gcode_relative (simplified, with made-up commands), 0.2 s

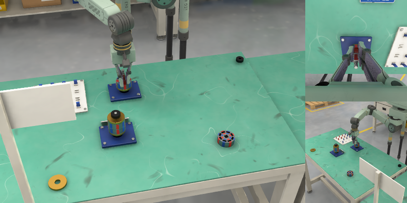R 588 -229 87, 0 0 -100, -1 -100 0, 12. Base. Camera 1831 -388 1088, -73 16 -67, 21 98 0

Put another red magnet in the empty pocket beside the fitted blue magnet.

G91 G1 X0.0 Y0.2 Z-3.5 A0.0 B0.0 C0.0 S7.1
